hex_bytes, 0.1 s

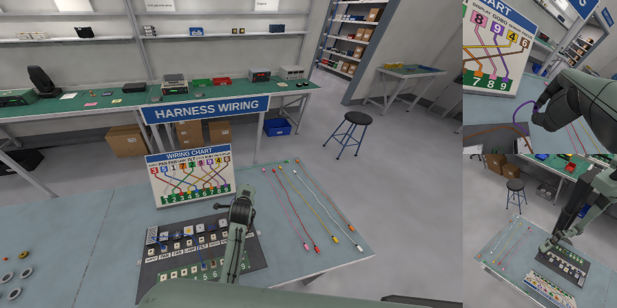R 50 712 448, 0 97 23, 31 -22 93, 3, tips 18 39 148, 23 68 150, 8 54 76, -13 52 67. Base. Head -85 42. Camera 1661, 0 67 74, 100 0 0

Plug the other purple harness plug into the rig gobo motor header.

80C7547EE81486E994FFF800800800800800800800800800800800800800800800800800
